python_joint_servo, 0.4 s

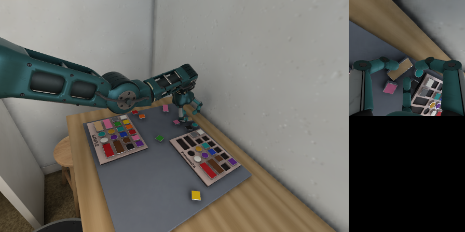R joints -13 55 43 27 -77 87, 710 158 35, 37 -16 -91, 9 -98 20, 40, tips 0 -28 136, 24 14 136, -25 14 137. Torso joints 594. Base. Camera 283 -324 476, 47 66 -58, 86 -50 12
arm.servo_j([-0.223, 0.958, 0.745, 0.474, -1.342, 1.516])
arm.gripper.move(0.040)
arm.move_thumb(0.000, -0.028, 0.136)
arm.move_index(0.024, 0.014, 0.136)
arm.move_middle(-0.025, 0.014, 0.137)
torso.move(0.594)
base.move(0.000, 0.000, 0.000)

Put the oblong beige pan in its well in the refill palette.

arm.servo_j([-0.224, 0.957, 0.696, 0.480, -1.298, 1.493])
arm.move_middle(-0.025, 0.015, 0.137)
